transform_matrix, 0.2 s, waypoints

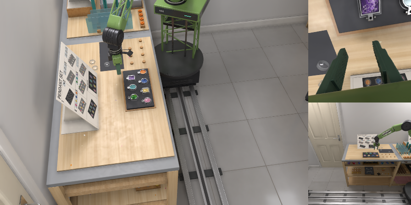R 964 -33 70, 0 0 -100, 82 57 1, 49. Base. Camera 2161 704 1359, -61 -26 -75, -37 93 -3
matrix: -0.569 0.822 0.004 0.964 0.822 0.569 0.005 -0.033 0.002 0.006 -1.000 0.070; gripper: 0.049
base: 0.000 0.000 0.000

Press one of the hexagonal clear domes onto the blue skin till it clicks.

matrix: -0.590 0.807 0.001 0.951 0.807 0.590 -0.003 -0.086 -0.003 -0.001 -1.000 0.070
